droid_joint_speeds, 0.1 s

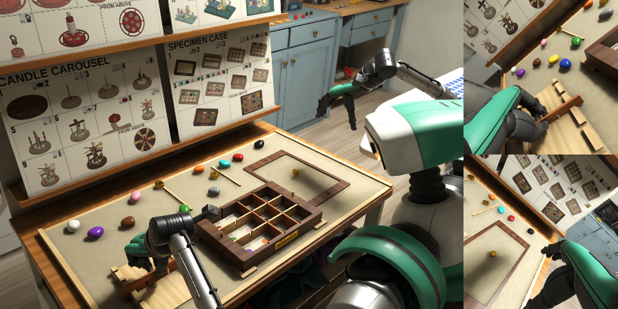R joints 145 73 -83 120 91 -92 47, 497 -255 185, 2 1 -100, 100 1 2, 96, tips 15 -12 123, 21 106 124, 4 106 125, -13 107 122, -28 104 102. L joints 88 100 -54 117 90 -63 16, 514 408 40, 0 0 -100, -100 9 0, 0, tips 15 -39 124, 24 -53 126, 6 -54 124, -10 -40 64, -21 -39 57. Torso joints 81. Base. Camera -51 763 709, 60 -62 -50, -72 -70 1

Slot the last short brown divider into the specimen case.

[0.00, 0.00, 0.00, 0.00, 0.00, 0.00, 0.00, 0.00, 0.000, 0.000, 0.000, 0.000, 0.000, 0.000, 0.000, 0.000, 0.000, 0.000, 0.000, 0.000, 0.000, 0.000, 0.000, 0.02, -0.05, 0.07, -0.03, 0.01, -0.10, 0.01, 1.00, 0.000, 0.000, 0.000, 0.000, 0.000, 0.000, 0.000, 0.000, 0.000, 0.001, 0.004, -0.009, 0.005, 0.007, -0.012, 0.000, 0.000, 0.000, 0.00]
